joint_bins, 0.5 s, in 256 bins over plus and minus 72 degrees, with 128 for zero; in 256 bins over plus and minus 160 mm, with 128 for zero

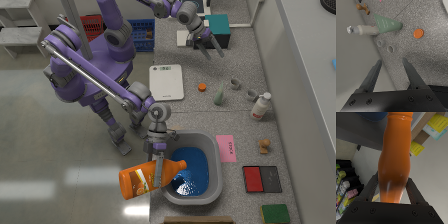R joints -11 25 102 -58 66 136, 639 -232 175, 48 -68 -55, 75 -1 66, 60. L joints 22 -11 100 4 45 88, 444 354 183, 58 21 -79, -74 -27 -62, 60. Torso joints 291. Camera 852 -329 1047, -36 33 -87, 71 70 -3

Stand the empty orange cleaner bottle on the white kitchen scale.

137 120 130 157 107 133 172 128 128 128 128 128 128 192 128
